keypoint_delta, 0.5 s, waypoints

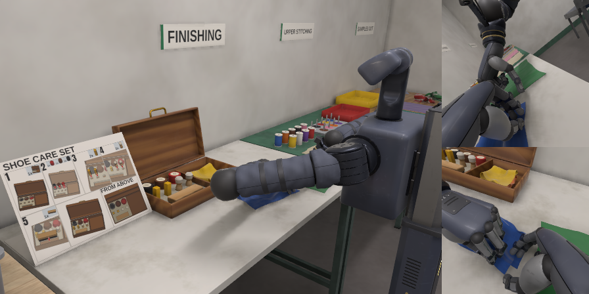R 330 646 1453, -19 90 -40, -78 11 61, 37, tips 15 22 124, 23 72 125, 6 75 126, -10 41 66, -21 39 59. L 294 661 1413, 27 91 31, -61 41 -68, 3, tips 15 -38 124, 24 -56 125, 6 -56 125, -10 -40 66, -22 -39 60. Base. Camera 680, 1 33 94, 100 -3 0

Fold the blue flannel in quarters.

R490498507493512524489495503t500500500i500500500m500498500r500500500l500500500 L500502500495504494504498505t500507502i500500500m500500500r500500501l500501500 B500500500
